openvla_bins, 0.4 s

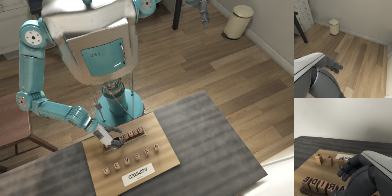R -123 181 819, 61 15 78, 38 81 -45, 32, tips 15 24 124, 24 70 125, 7 70 125. L 260 -328 754, 42 82 38, -34 53 -78, 96, tips 15 12 123, 21 -106 124, 4 -106 125. Base. Camera 1675, 0 -51 -86

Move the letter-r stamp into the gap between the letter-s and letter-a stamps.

138 130 142 128 127 126 86 128 128 128 128 128 128 128 128 128 128 128 128 128 128 128 255 128 128 128 128 128 128 128 128 128 128 128 128
